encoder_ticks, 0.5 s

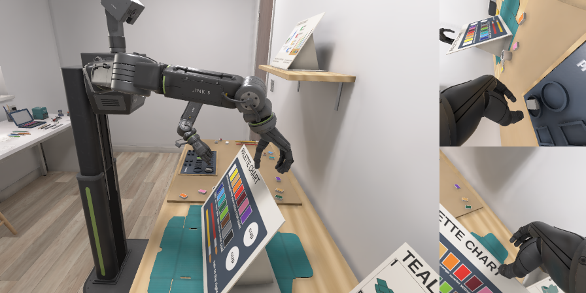R joints 103 57 -115 50 118 -58 -24, 609 -492 290, -16 1 -99, 97 21 -15, 47, tips 13 9 104, 18 69 105, 3 69 105, -11 69 102, -23 71 91. L joints 81 17 -135 113 -2 -60 66, 428 6 67, 53 21 -82, -36 93 1, 11, tips 13 -22 105, 13 -56 105, 6 -37 62, -8 -34 55, -18 -33 50. Torso joints 867. Base. Camera 478 -1075 563, 0 93 -36, 100 1 3
3219,2691,735,2621,3393,1389,1770,47,13,9,104,18,69,105,3,69,105,-11,69,102,-23,71,91,2972,2240,514,3336,2028,1370,2796,11,13,-22,105,13,-56,105,6,-37,62,-8,-34,55,-18,-33,50,867,0,0,2048

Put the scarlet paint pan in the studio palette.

3217,2691,736,2618,3394,1388,1767,46,12,10,104,18,69,105,3,69,105,-10,69,102,-23,70,91,2905,2408,585,3271,1784,1792,2557,11,13,-22,105,13,-56,105,5,-37,62,-8,-34,55,-18,-33,50,866,0,0,2048
